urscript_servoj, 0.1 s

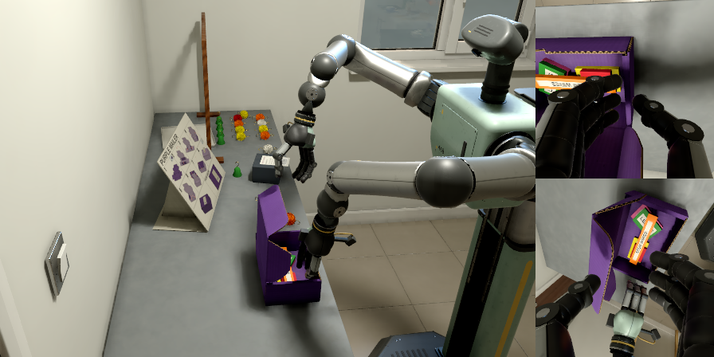R joints 114 37 -96 108 -72 9 -37, 568 -92 304, 28 26 -92, -88 -31 -36, 54, tips 0 -36 145, 23 35 147, 0 35 147, -23 35 146. L joints 109 31 -121 108 -55 2 68, 547 117 126, 17 -14 -98, 14 98 -12, 12, tips 0 18 145, 23 -12 146, 0 -12 147, -23 -13 147. Torso joints 739. Base. Camera 811 1121 981, -13 -86 -49, -99 14 1
servoj([1.9821, 0.6528, -1.6793, 1.8898, -1.2551, 0.1555, -0.6379]) # right
rq_move(147) # right
set_thumb([0.000, -0.036, 0.145]) # right
set_index([0.023, 0.035, 0.147]) # right
set_middle([0.000, 0.035, 0.147]) # right
set_ring([-0.023, 0.035, 0.146]) # right
servoj([1.9013, 0.5460, -2.1101, 1.8776, -0.9560, 0.0339, 1.1827]) # left
rq_move(231) # left
set_thumb([0.000, 0.018, 0.145]) # left
set_index([0.023, -0.012, 0.146]) # left
set_middle([0.000, -0.012, 0.147]) # left
set_ring([-0.023, -0.013, 0.147]) # left
set_torso([0.739])
set_base([0.000, 0.000, 0.0000])

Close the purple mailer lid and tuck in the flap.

servoj([2.0586, 0.5978, -1.8223, 1.7200, -1.2227, 0.3224, -0.8601]) # right
rq_move(145) # right
set_thumb([0.000, -0.037, 0.145]) # right
servoj([1.9752, 0.5699, -2.1455, 1.8529, -0.9427, 0.1428, 0.8369]) # left
rq_move(188) # left
set_thumb([0.000, 0.029, 0.144]) # left
set_index([0.023, -0.025, 0.146]) # left
set_middle([0.000, -0.026, 0.146]) # left
set_ring([-0.023, -0.025, 0.146]) # left
set_base([0.000, 0.000, -0.0001])
